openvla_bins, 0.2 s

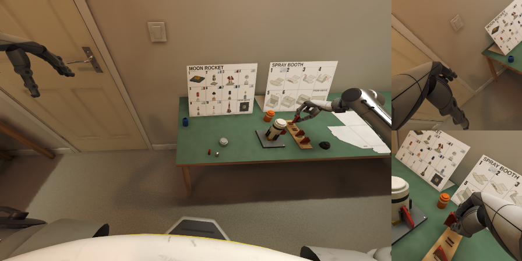R 561 -64 708, -18 63 76, -32 -76 56, 0, tips 17 42 134, 25 59 135, 8 58 136, -11 46 60. L -442 -151 406, 0 65 76, -9 75 -65, 104, tips 9 10 133, 25 -112 135, 7 -113 135, -11 -113 131. Base. Camera 592, 0 -65 -76

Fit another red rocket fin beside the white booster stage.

109 113 115 128 97 93 1 128 128 128 128 128 128 128 128 128 128 128 128 128 128 128 128 128 128 255 128 128 128 128 128 128 128 128 128 128 128 128 128 128 128
